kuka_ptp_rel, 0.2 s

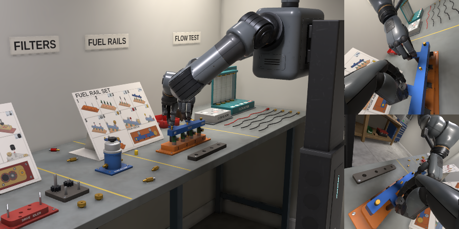R joints 61 45 -74 88 108 -57 -67, 528 -52 122, 1 -1 -100, -31 95 -1, 18, tips 17 30 123, 25 65 124, 6 63 125, -13 40 60. L joints 29 49 -56 111 39 -50 18, 526 79 122, 1 1 -100, -70 72 1, 18, tips 17 -29 123, 25 -64 125, 6 -63 125, -13 -40 61. Torso joints 827. Base. Camera -552 1517 544, 59 -78 -21, -80 -60 0

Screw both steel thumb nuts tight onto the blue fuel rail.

R: PTP_REL {A1 -0.35, A2 5.62, A3 -4.57, A4 9.52, A5 -11.16, A6 13.88, A7 24.07}
R: GRIP(2.8)
R: SET_ring({ring_x 0.0, ring_y 0.5, ring_z -0.9})
L: PTP_REL {A1 7.55, A2 2.43, A3 -3.25, A4 -3.77, A5 22.06, A6 2.49, A7 -25.42}
L: GRIP(3.1)
L: SET_ring({ring_x 0.0, ring_y 0.0, ring_z -1.3})
